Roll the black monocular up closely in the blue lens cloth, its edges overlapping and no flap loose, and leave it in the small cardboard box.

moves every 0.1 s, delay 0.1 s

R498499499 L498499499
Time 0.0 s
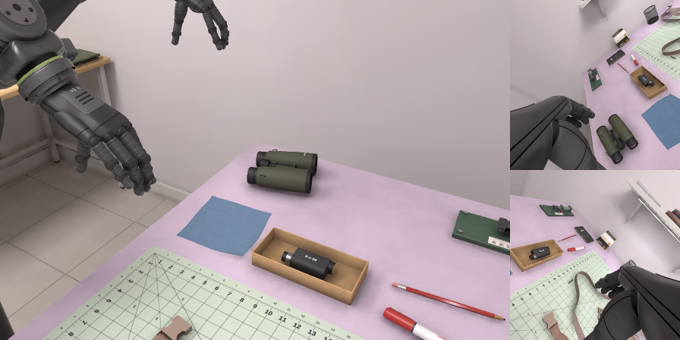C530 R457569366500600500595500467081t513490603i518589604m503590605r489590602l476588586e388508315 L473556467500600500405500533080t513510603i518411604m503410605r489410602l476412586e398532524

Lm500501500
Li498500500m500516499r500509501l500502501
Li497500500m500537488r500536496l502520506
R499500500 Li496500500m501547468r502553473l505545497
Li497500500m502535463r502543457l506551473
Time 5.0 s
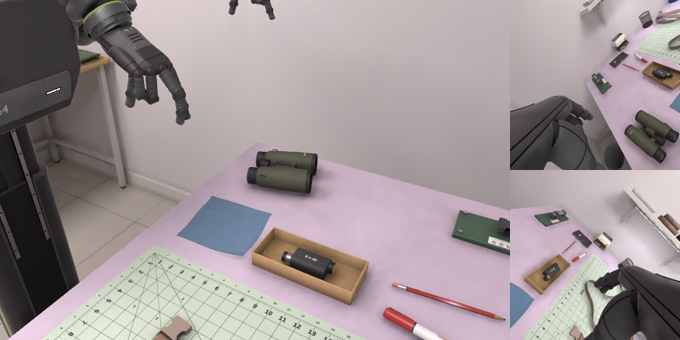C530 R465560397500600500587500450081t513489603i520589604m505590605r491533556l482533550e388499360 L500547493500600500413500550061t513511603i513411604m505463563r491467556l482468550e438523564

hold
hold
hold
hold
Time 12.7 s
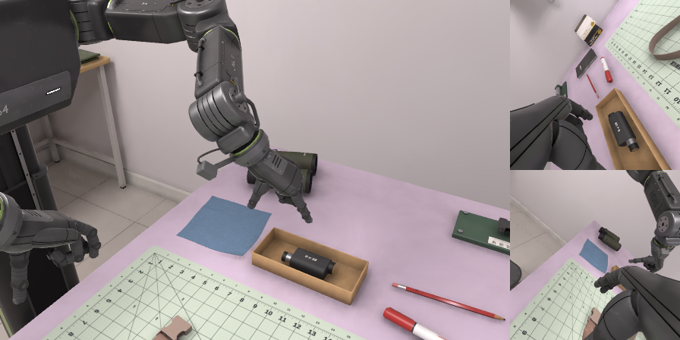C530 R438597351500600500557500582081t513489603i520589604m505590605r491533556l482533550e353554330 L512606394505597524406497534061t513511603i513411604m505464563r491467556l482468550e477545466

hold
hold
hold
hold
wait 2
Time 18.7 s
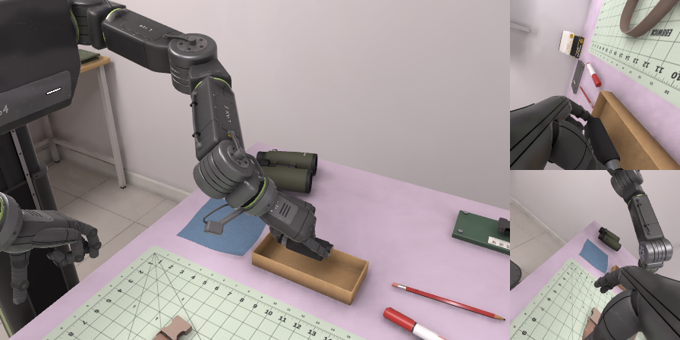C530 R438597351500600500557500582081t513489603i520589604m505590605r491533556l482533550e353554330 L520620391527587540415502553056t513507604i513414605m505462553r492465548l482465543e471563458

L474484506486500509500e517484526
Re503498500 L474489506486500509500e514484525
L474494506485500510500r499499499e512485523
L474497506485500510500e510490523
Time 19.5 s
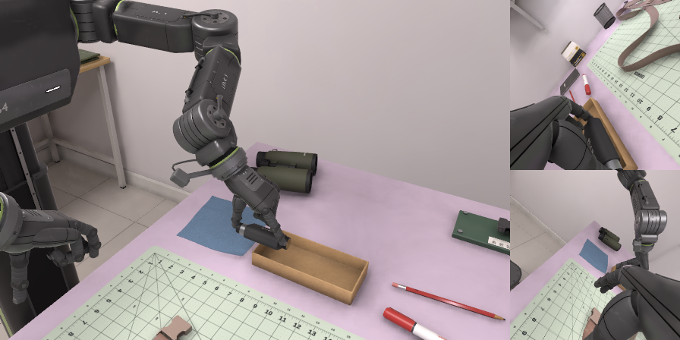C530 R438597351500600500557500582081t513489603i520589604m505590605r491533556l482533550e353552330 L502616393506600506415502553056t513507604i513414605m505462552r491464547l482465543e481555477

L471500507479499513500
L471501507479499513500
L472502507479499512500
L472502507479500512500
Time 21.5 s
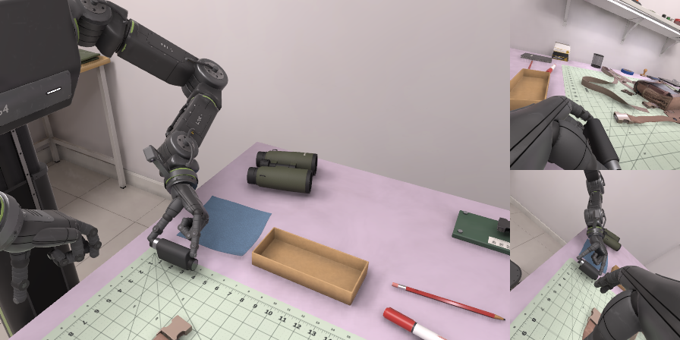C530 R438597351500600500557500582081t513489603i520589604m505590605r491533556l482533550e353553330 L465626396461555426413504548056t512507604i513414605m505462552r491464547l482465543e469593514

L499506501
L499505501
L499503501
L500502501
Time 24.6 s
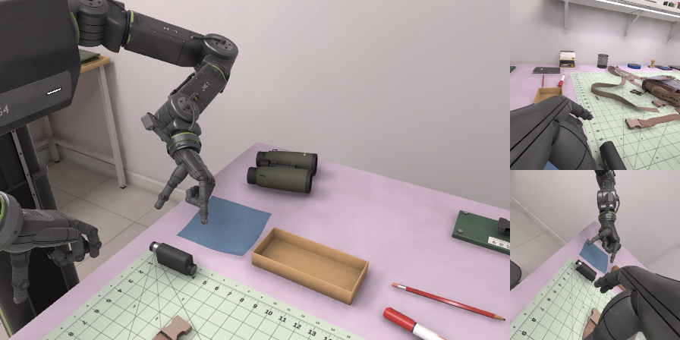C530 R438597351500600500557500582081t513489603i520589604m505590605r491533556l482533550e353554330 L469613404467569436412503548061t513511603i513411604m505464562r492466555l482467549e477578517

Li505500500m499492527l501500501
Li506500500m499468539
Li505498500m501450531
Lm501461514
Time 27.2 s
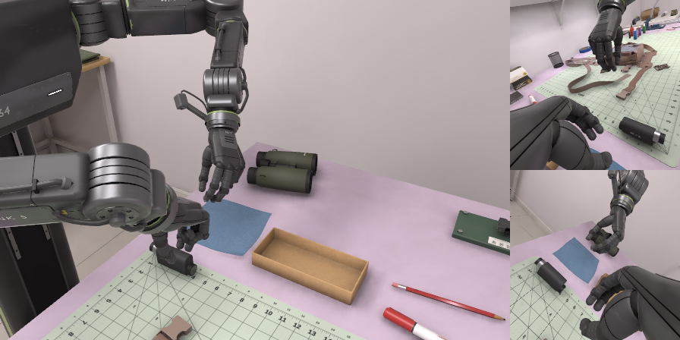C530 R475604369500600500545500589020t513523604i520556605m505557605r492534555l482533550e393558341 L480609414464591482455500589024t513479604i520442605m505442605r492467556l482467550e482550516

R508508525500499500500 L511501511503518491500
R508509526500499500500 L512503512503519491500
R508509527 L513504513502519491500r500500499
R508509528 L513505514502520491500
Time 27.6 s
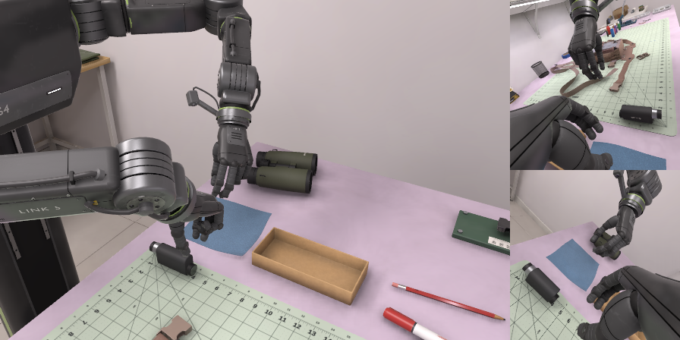C530 R478607377500600500544500590026t512520605i520559606m505559605r491534556l482533550e398559344 L484609418471595492475500597026t513480604i520441605m505442605r492466556l482467551e482550517

R508509529500499499500e515502511 L513505514501520491500
R507509528 L514506514500520490500
R507509527 L514507514500520490500
R507509526500499500500 L514507514499519491500
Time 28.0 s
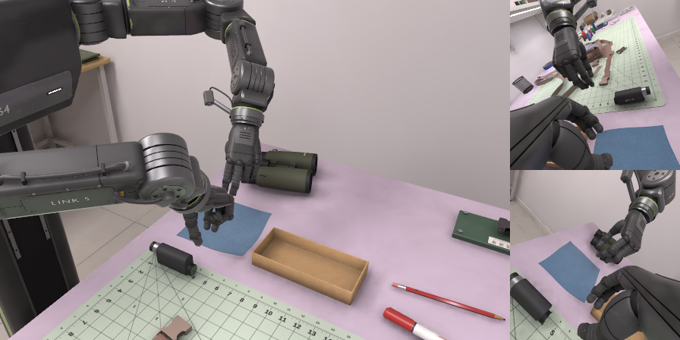C530 R482610387500600500542500591026t512520605i520559606m505559605r491534556l482533550e402560347 L490611423481598500499500600026t513480604i520441605m505442605r492466555l482467551e482553517

R507509525 L512507513499518492500
R507509524 L512506513499517492500
R506508522 L511506512499516493500e500503499
R505507519 L510505511499515494500
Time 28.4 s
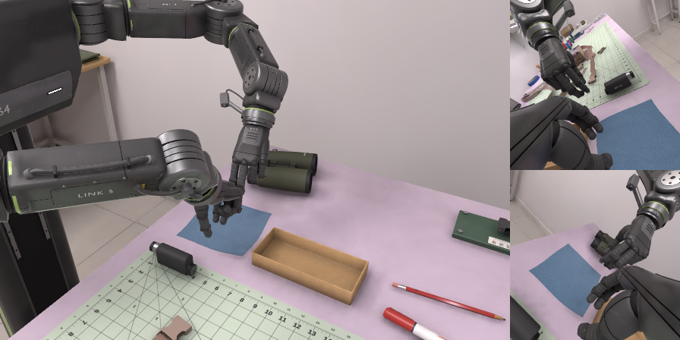C530 R484614396500600500542500591026t512520605i520559606m505559605r491534556l482533550e407562352 L495614428491600502522500598026t513480604i520441605m505442605r492466555l482467551e482556518

R504505517 L508505509498512495500
R503504513 L506504507498510496500
R501503510 L504503505499507497500
R500502506 L502501504500505497500
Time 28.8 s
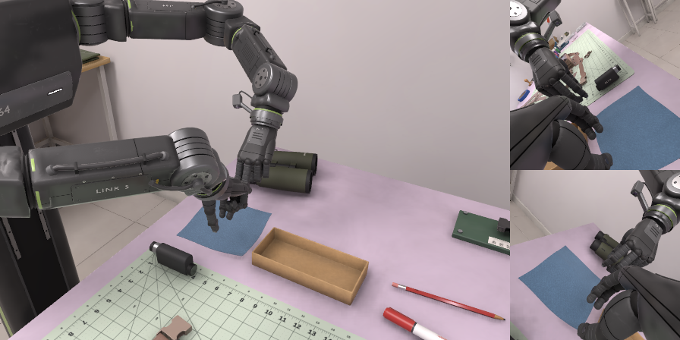C530 R487616402500600500542500591026t512520605i520559606m505559605r491534556l482533550e410563355 L499616432498600500537501593026t513480604i520441605m505442605r492466555l482467551e481557519

R499501503 L501500502
L499499500500501499500
hold
hold
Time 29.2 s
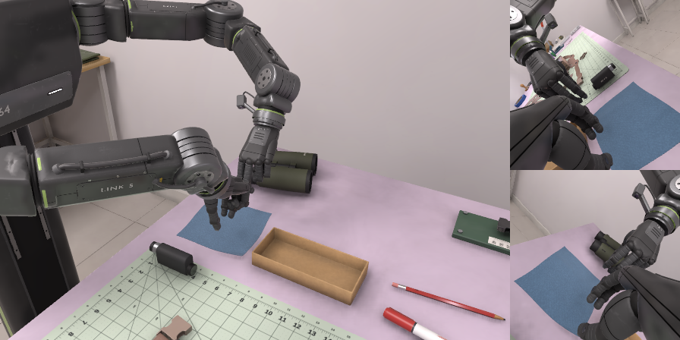C530 R487617404500600500542500591026t512520605i520559606m505559605r491534556l482533550e411564356 L500617433500600500541500591026t513480604i520441605m505442605r492466555l482467551e481557519

hold
hold
L498499499
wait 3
R501503502 L500503499
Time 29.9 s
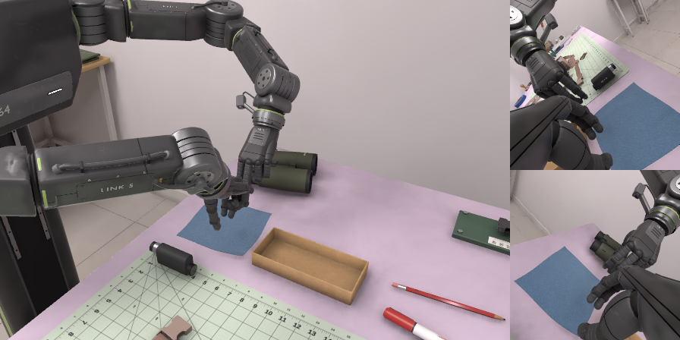C530 R487617404500600500542500591026t512520605i520559606m505559605r491534556l482533550e411564356 L500617432500600500541500591026t513480604i520441605m505442605r492466555l482467551e481557518

R503507504 L501508498
R507514506 L503515497
R510520508 L505520497
R512525509e514512521 L506524497
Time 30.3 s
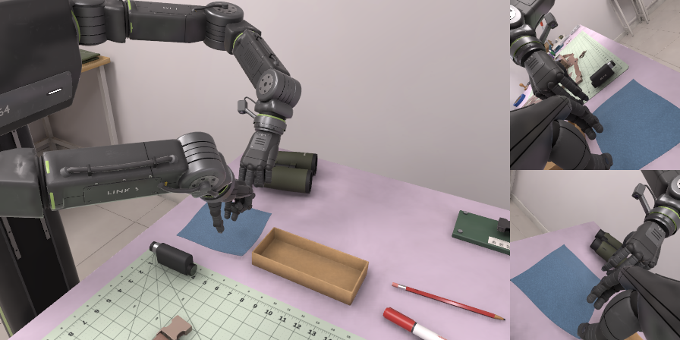C530 R489620405500600500542500591026t512520605i520559606m505559605r491534556l482533550e412565358 L501620432500600500541500591026t513480604i520441605m505442605r492466555l482467551e482559517

R512526509 L507525497
R510524508 L505524497
R507520506 L503521497
R503516504500499499500 L501516498
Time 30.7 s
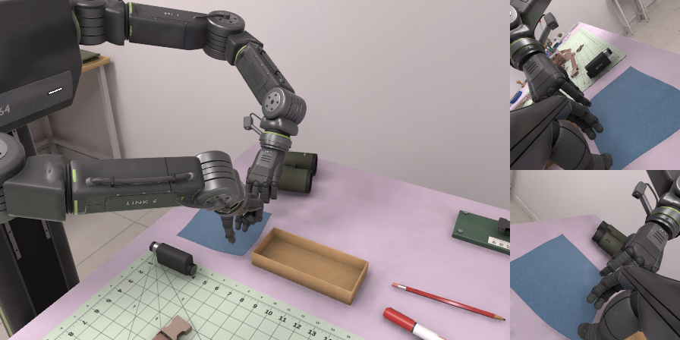C530 R493629408499600500542500591026t512520605i520559606m505559605r491534556l482533550e416570365 L503629431500600500541500591026t513480604i520441605m505442605r492466555l482467551e482563514

R500512501 L500512499
R499509500 L498509499
R498508500 L498508500
R499506500 L498506500m500498500
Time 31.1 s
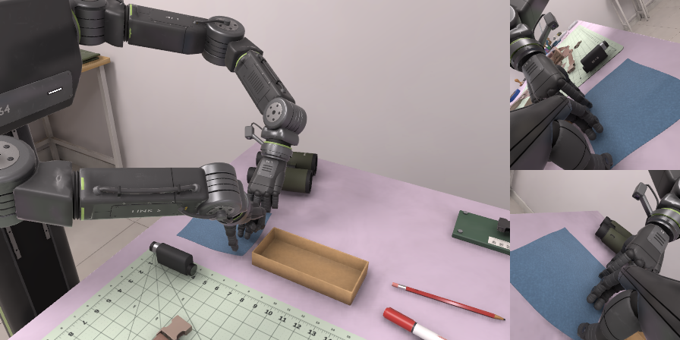C530 R494634409500600500541500591026t512520605i520559606m505558605r491534556l482533550e417573368 L504634430500600500541500591026t513480604i520441605m505443605r492466555l482467551e482566512

L499504500500500500500
R498502500
hold
hold
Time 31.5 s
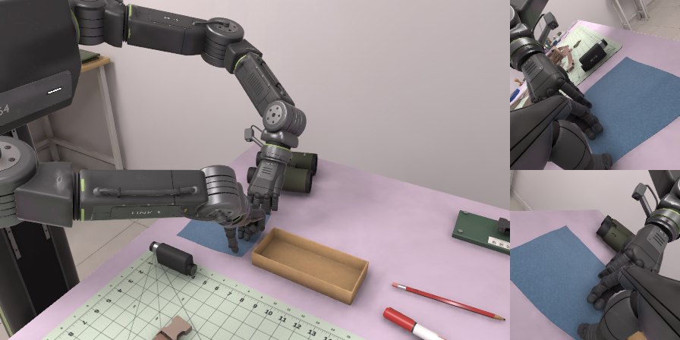C530 R494635409500600500541500591026t512520605i520559606m505558605r491534556l482533550e417574368 L504635430500600500541500591026t513480604i520441605m505442605r492466555l482467551e481567512

R499502501t500502500i500498500 L498501499t500498500i500502500m500500501
R500501502t500504500i500496500m500498501 L498501498t500497500i500501500m500501500l500500499
Rt501505499i500497499m500499500r500500499 L497501497t500493499i500503499m500503499r500500498l500500498
R500501503t501510498i500495499m500497499r500500497l500500498 L497501497t500493499i500503499m500503499l501500498
Rt501509498i500496499m500497499l501500498 L497501497i500503500r500500497l501500498
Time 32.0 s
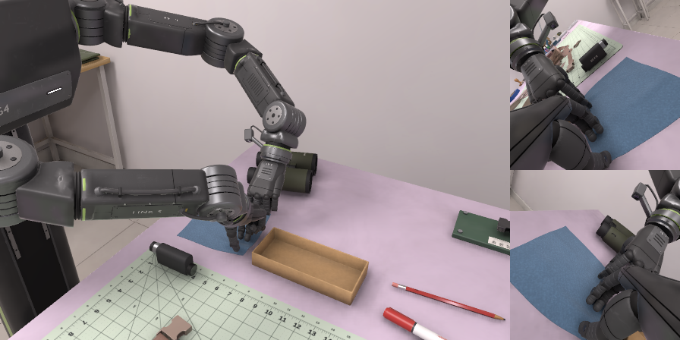C530 R494635409500600500541500591020t513523604i520556605m505555605r491534555l482533550e417574369 L504635430500600500541500591019t513476604i520443605m505446604r492466554l482467549e481567511

R500501503l501500498 L497501497t500496499l501500498
R499501503i500498500r500500498l501500498 L497501496i500502500m500499500r500500498l500500498
R499501503t500502500i500497500m500501500r500500498 L497501496t500497500i500502500m500499501r500500498l500500498
R500501504t500502500r500500498l500500498 L497501496i500502500m500499501r500500498l500500498
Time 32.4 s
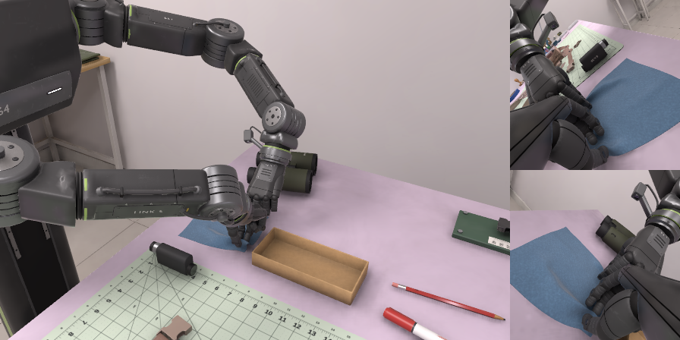C530 R495635410500600501541499591007t513531603i520552605m505549604r492534552l483533547e418574369 L503635429500600500541501591010t513471603i520447604m505451603r492467552l482467547e481568511

R500501504t500502500i500497500m500502501r500500498l500500498 L497501496t500498500r500499498
R500501504t500502500m500502501r500500498 L497501496t500497500i500502500m500498501l500499498e501497495
R500501504t500503500i500498500r500501498l500501499 L496501496i500502500m500497501r500499499
Rm500503501l500501499 L497501496t500497500i500502500m500497501r500499499
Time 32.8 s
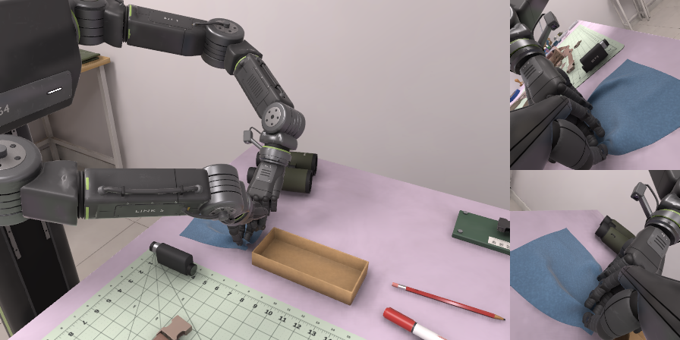C530 R495635411500600501541499591001t514533603i519549604m505545603r492534550l482533545e418574370 L503635429500600499541501591004t513468603i520449604m505455603r492466549l482466545e482568510

Rt500503500i500498500 Li500502500m500497501l500499499
Rt500503499m500503501r500501499l500501499 Lt500498499i500502500
Rt500503499i500498500 Lt500497499i500502500m501497501
Rt500504499i500497500
hold
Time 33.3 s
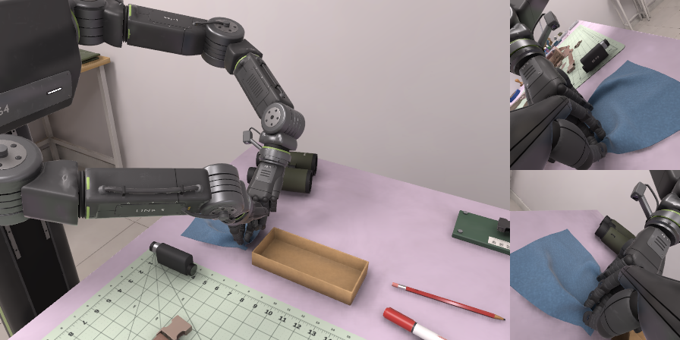C530 R495635411500600501541499591000t514534603i520547605m505543602r492535548l482534544e418574370 L503635428499600499541501591000t513467603i520451604m505457602r492465549l482465543e482567510

Rm500503501 L497501498i499502500
Rm500502501 Lm500497501
Rt500505498i499497499
hold
Lt500496499m500498501
R499501501t500507498i499496499m500502501 Lt500495499i500503499
Rt501511496i499495498m501500500 Lt501491497i500504499m501500500r499499499
Rr500501499l500500499 Lt501490497i499505499m500501500
Rt501512496i499494498m500499499
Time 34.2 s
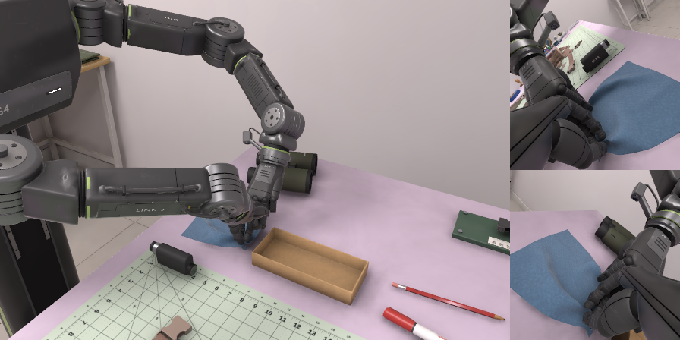C530 R495635411500600501541499591000t514534604i519546605m505542603r492535548l482535544e418574370 L503635428499600499541501591000t513466603i520454604m505457603r491464548l482465543e482567510

R499500501500500500500 L498500499500500500500t500490497m500502499r500499499
R498497502503500499500 L498497499497500501500i500505498
R497492503506500497500l500501500 L496492500494500503500t501489496m500503498
R496485504511500495500m500498499 L494485500490501505500
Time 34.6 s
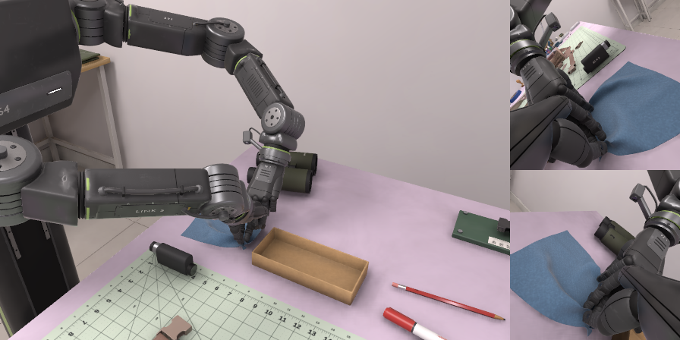C530 R495634411501600503541497591000t514535604i519546605m505543603r492536547l482535543e418574370 L503635428498600497541503591000t514466604i520454605m505457604r491464547l482465543e482567510

R494480504514500493500 L492479500487501506500
R494480503514500494500t500512495e488505487 L493479500486500506500
R495484503511500495500i499494498 L494483500488500505500i498506498
R497490502507500497500 L497490500
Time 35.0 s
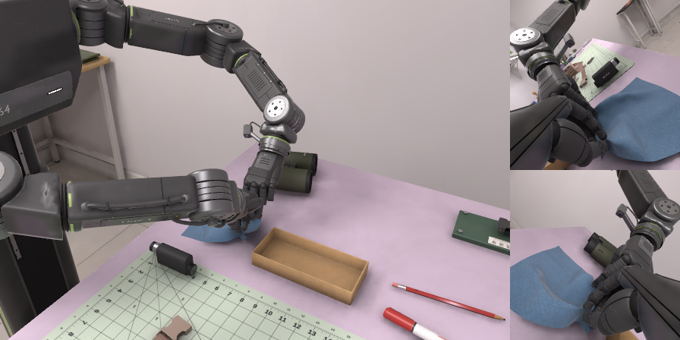C530 R494628413508598518540480589000t514535604i519546605m505543603r492536547l481535543e414577365 L501628427492598482540519590000t514465603i520454605m505458603r491463547l482465543e480569516

hold
L498498500499500500500l500500499
hold
hold
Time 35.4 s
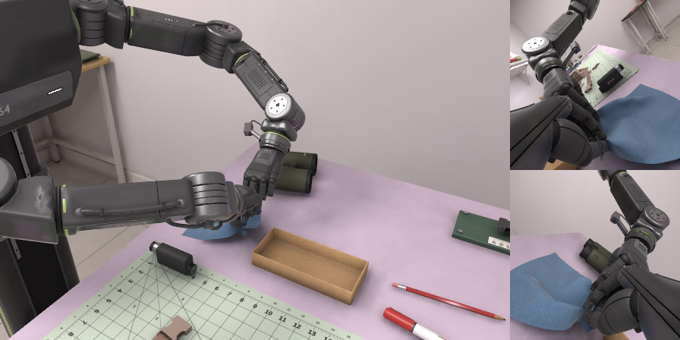C530 R494627414510597522540476588000t514535604i520546605m505543603r492536547l481535543e412577363 L500627427490597478540524589000t514465603i520454605m505458603r491463547l482465543e479570518

hold
hold
R494493503 L494493502
R488486507 L488486506t500490496
R478474512 L479474512
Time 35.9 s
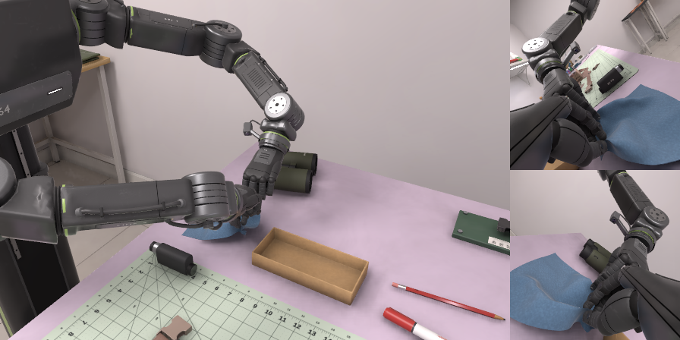C530 R494626414510597522540476588000t514535604i520546605m505543603r492536547l481535543e412577363 L500626428490597478540524588000t514465603i520454605m505458603r491463547l481465542e479570518

R471467516 L471467517
R466463518 L466463518e493479530
R464464517 L464464516e493479526
R463467511 L464467510e494481520
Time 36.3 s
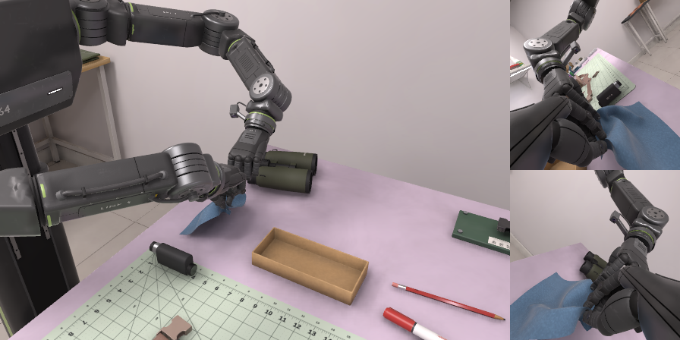C530 R486616419510597522540476588000t514535604i520546605m505543603r492536547l481535543e408572355 L492616433491597478540524589000t514465603i520454605m505458603r491463547l481465542e477564528

R462471504501501501500 L463471504500501501500
R459473495e474480475 L461474495500502501500
R458475488500502500500 L458476487500503501500
R458480482500502500500 L459480481501504501500
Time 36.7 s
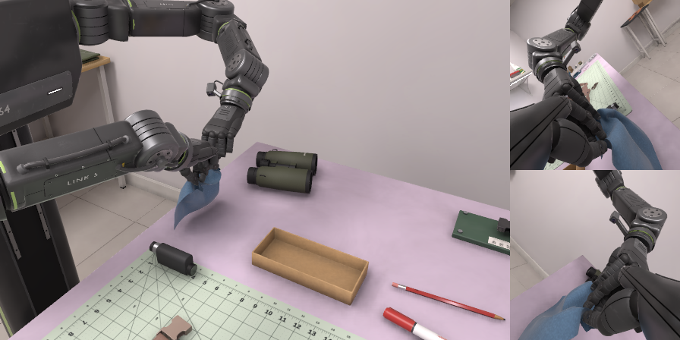C530 R473606421510597522541476588000t514535604i520546605m505543603r492536547l481535543e400565347 L479606435490597477540524588000t514465603i520454605m505458603r491463547l481465542e475558534

R460486478500503501500 L462485477
R464492473 L465491472500503500500
R466497468500502501500 L467496468
R467500462e454499483 L468499462499503500500e514496459
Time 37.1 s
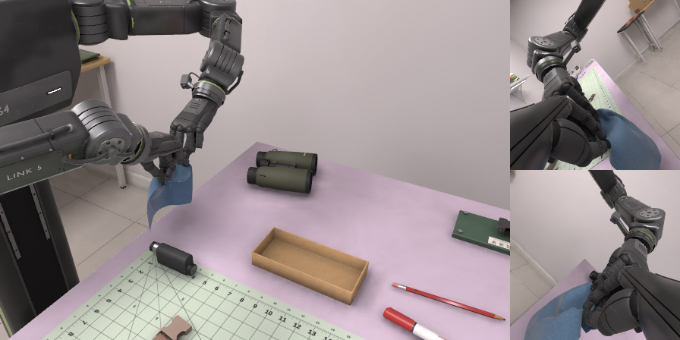C530 R459600414511597521544476587000t514535604i520546605m505543603r492536547l481535543e387560338 L466600427489597479543524587000t514465603i520454605m505458603r491463547l481465542e478556529

R467501457500502500500e450499485 L468500457m500502499
R469501456500502500500e451498488 L470501455500502500500
R471501458500502501500 L472500458500502500500
R478501466 L478500467
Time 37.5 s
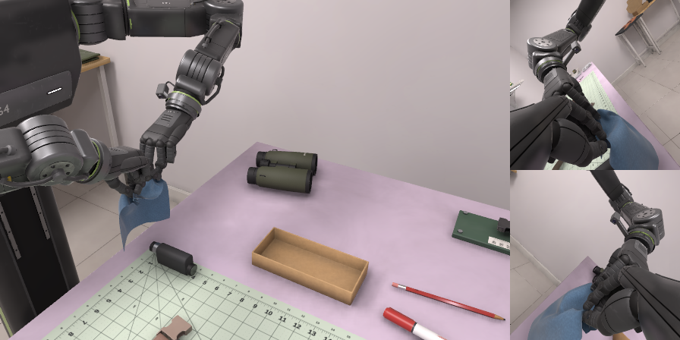C530 R448600400512597522546475585000t514535604i520546605m505543603r492536547l481535543e370560332 L456600413488597479546524586000t514465603i520454605m505458603r491463547l481465542e483554514

R484500476 L484500477
R491500487 L491500488t500492497i499505498
hold
Lm500501499
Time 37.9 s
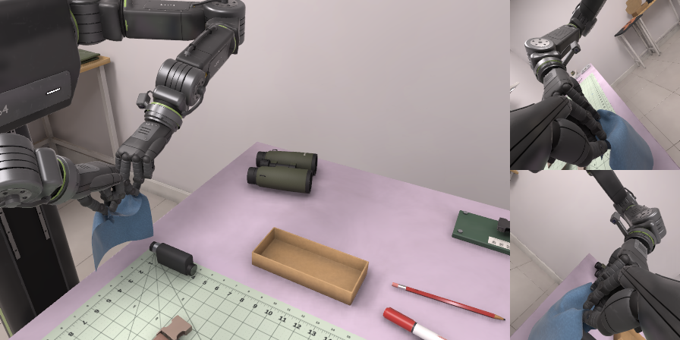C530 R442600389512597522547475585000t514535604i520546605m505543603r492536547l481535543e360560331 L449600403488597479547524585000t514465603i520454605m505458603r491463547l481465542e484554503

hold
hold
Lt500491496m500502499
hold
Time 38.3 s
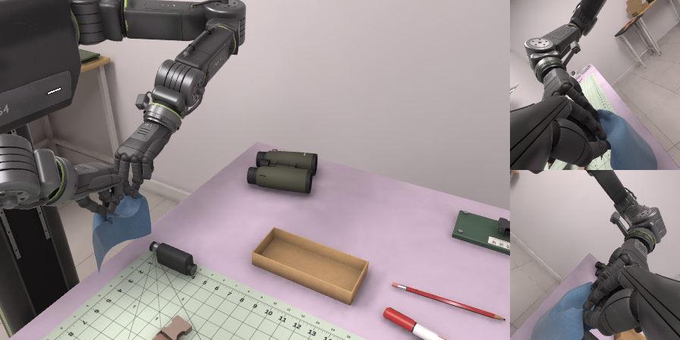C530 R442600389511597521547476585000t514535604i520546605m505543603r492536547l481535543e360560331 L449600403488597479547524585000t514465603i520454605m505457603r491463547l481465542e484554502

hold
R500500502 L500500502t500490496
Li499506498m499503499
hold
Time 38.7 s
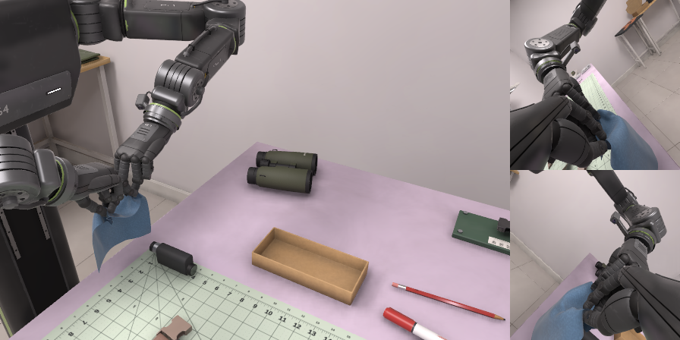C530 R442600389511597521547476585000t514535604i520546605m505543603r492536547l481535543e360560331 L449600403488597479547524585000t514465603i520454605m505457603r491463547l481465542e484554502

hold
hold
L499499501
hold
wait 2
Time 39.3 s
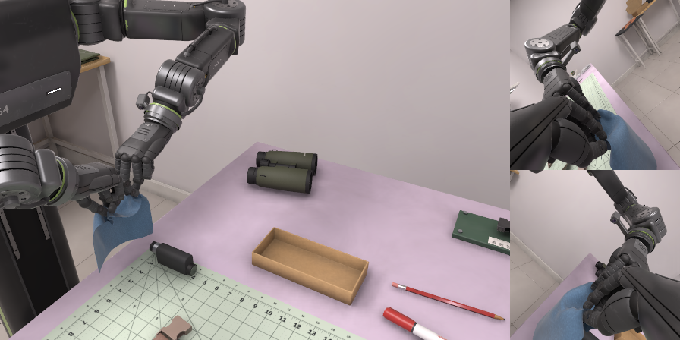C530 R442601389511597521547476585000t514535604i520546605m505543603r492536547l481535543e360560331 L450600403488597479547524585000t514465603i520454605m505458603r491463547l481465542e484554502

R502500499 L502500499
R506501497 L505501497
R511503495 L510503495
R515504492 L514505493
R517506491 L517506491
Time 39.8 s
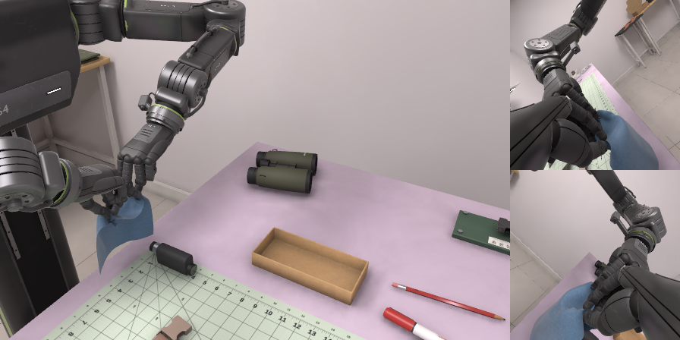C530 R444601388511597521547476585000t514535604i520546605m505543603r492536547l481535543e362560331 L451601402488597479547524585000t514465603i520454605m505458603r491463547l481465542e484555502

R518507491 L519508490
R518510491 L519509491
R518512491 L518511491
R518515491e517506504 L518513491e499510491
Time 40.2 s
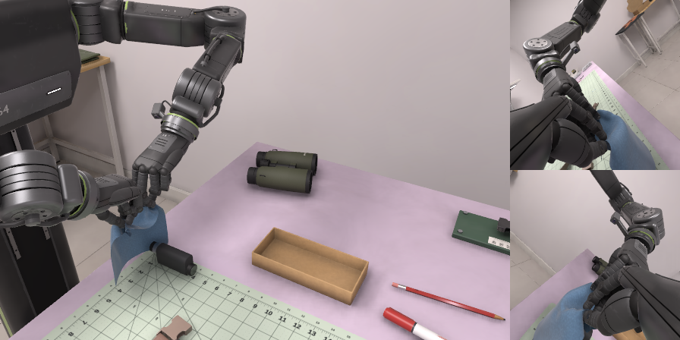C530 R450604385511597522547476585000t514535604i520546605m505543603r492536547l481535543e366562332 L458604398488597479547524585000t514465603i520454605m505458603r491463547l481465542e484558499

R518517491 L518516492e498511490
R518518492499499499500 L518517492500499500500e498511491
R518519493 L517518493500498500500
R518521494 L517519494
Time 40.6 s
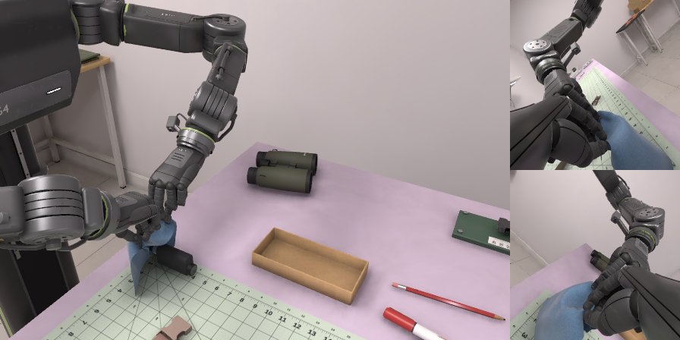C530 R457609381511597522546476585000t514535604i520546605m505543603r492536547l481535543e372564334 L464609395488597479547524585000t514465603i520454605m505458603r491463547l481465542e483562496

R518521495500499500500 L516519495500498499500
R517523495500498500500 L516519496500498499500
R516524495 L515520496
R515524496499498499500 L514519496499498499500
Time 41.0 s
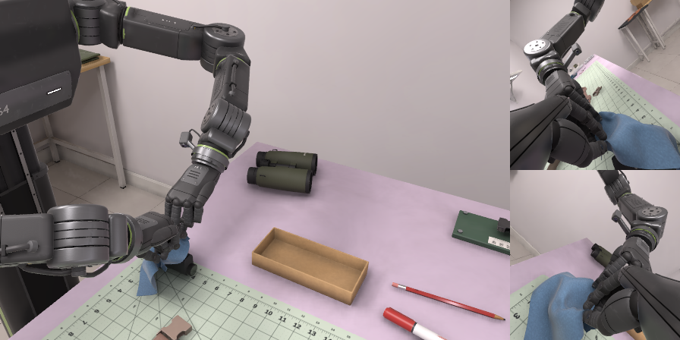C530 R464617379511597522545475586000t514535604i520546605m505543603r492536547l481535543e379569337 L471616393488597479545524586000t514465603i520454605m505458603r491463547l481465542e483567494

R514521497 L513518497499498500500
R510516498 L510514498
R507511499 L507510499500499500500
R503506499500500500500
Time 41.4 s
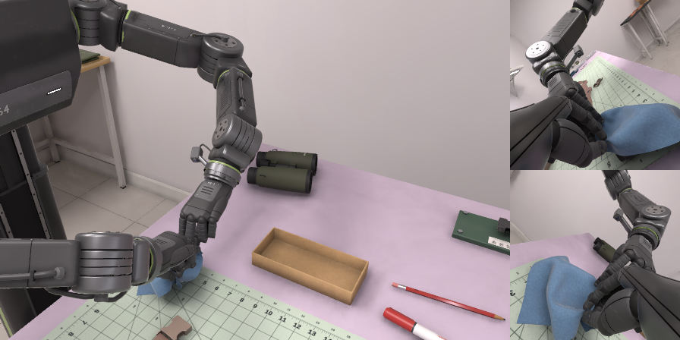C530 R469625378511597522543476587000t514535604i520546605m505543603r492536547l481535543e384574340 L476623391488597478543525587000t514465603i520454605m505458603r491463547l481465542e481571492

Rt500512496 Li499505498m500502499
R499500500499500500500t500506498i499498499m500502500r500499501l500499501 L500500501500499499500t500496498i499501499m501498500r500501501l500500501
Rt499494500i500507500m500510502r500497503l501498504 L500499502501499499500t499506500i500493500m501490501r500502505l501501504
R499499500498500501500t499486501i500512500m500514502r500498507 L500499503502500499500t499514501i500488500m501485502l501503505
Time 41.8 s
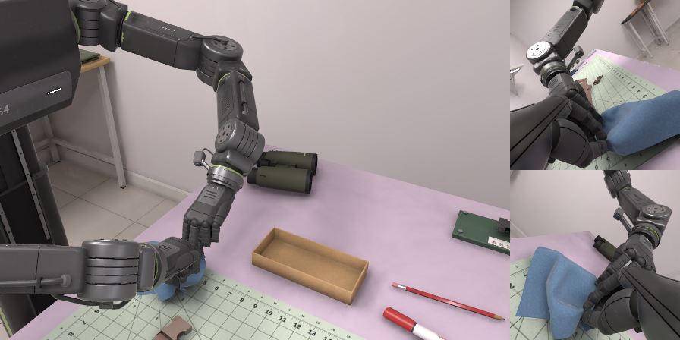C530 R470627377511597522543476587000t514535604i520546605m505544604r492536548l481535543e385575341 L477624391489597478543524587000t514465603i520454605m505457603r491464547l481465543e481572491

R498499500497500501500t499484501i500512500m500513501 L500499504503500499500t499516502i500488501m500485502l501502506
R498499500496500502500i500507500m500512501l500500501 L500500504503500498500t499510501m500485502r500500502
R498498501496500502500t500496500m500512501r500500502l500500501 L499500504504500498500m500486502r500500502
R498498500496499502500t500499500m500511501l500500501 L499499503504501498500m500486502
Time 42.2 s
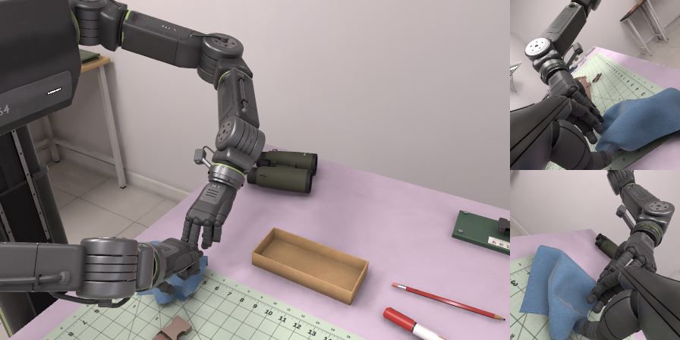C530 R469627376510598519543479587022t513521605i520558605m505553604r492534554l482533547e385574341 L478624392490598481542521588021t513479604i520442605m505448604r491465552l482468549e481571492

R498498500496499502500m500511501l500500501 L499499503504501498500m500487502r500500502
R498498499l500500501 L499499502
R498498498498500501500l500499502e502493499 L500498501502500499500
R498492496 L500493500r500501501e502491495
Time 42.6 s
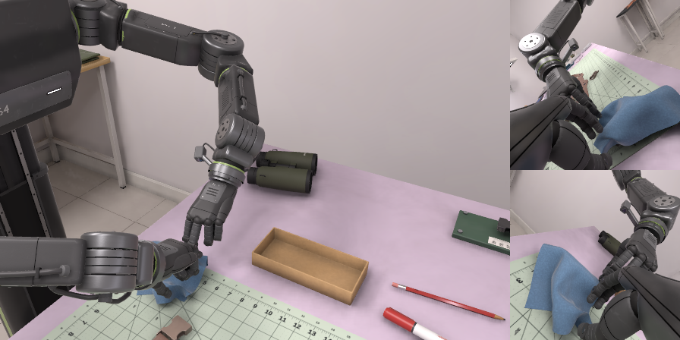C530 R469627375507599515544483588027t513520605i520558605m505560605r492534555l482533548e385573340 L478624394492598484543517588027t512480604i520441606m505440605r491465555l482468550e482569492

R498486494m501504500 L501486499e502490495
R497478491m501502500 L501480499m500497501e502489497
R495472488m501500500 L502478499501500499500t500504500i500496500m500495500e502488497
R491468486499500501500m500495500 L499483500500500497500t500505500m500500499
